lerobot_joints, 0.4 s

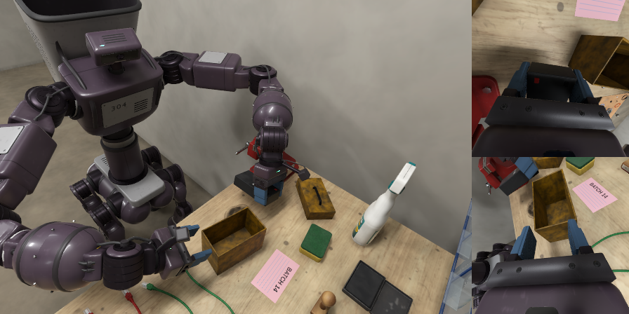R joints 78 60 -45 80 -50 53 -52, 790 -162 119, 18 90 -41, 95 -26 -15, 57. L joints 106 53 -76 81 -90 67 51, 805 101 94, 27 -24 -93, -7 -97 23, 66. Torso joints 149. Camera 1049 -363 683, -48 58 -66, 73 68 7
{"right_j1.pos": 78.2, "right_j2.pos": 60.3, "right_j3.pos": -45.0, "right_j4.pos": 80.5, "right_j5.pos": -50.1, "right_j6.pos": 53.4, "right_j7.pos": -52.2, "right_grip.pos": 61, "left_j1.pos": 106.3, "left_j2.pos": 53.0, "left_j3.pos": -76.1, "left_j4.pos": 81.3, "left_j5.pos": -90.0, "left_j6.pos": 66.6, "left_j7.pos": 50.6, "left_grip.pos": 70, "t1.pos": 149.4}

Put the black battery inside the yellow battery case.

{"right_j1.pos": 97.2, "right_j2.pos": 59.8, "right_j3.pos": -58.1, "right_j4.pos": 76.9, "right_j5.pos": -51.5, "right_j6.pos": 64.5, "right_j7.pos": -20.4, "right_grip.pos": 57, "left_j1.pos": 108.2, "left_j2.pos": 54.5, "left_j3.pos": -73.1, "left_j4.pos": 86.5, "left_j5.pos": -93.7, "left_j6.pos": 58.4, "left_j7.pos": 77.0, "left_grip.pos": 59, "t1.pos": 148.9}
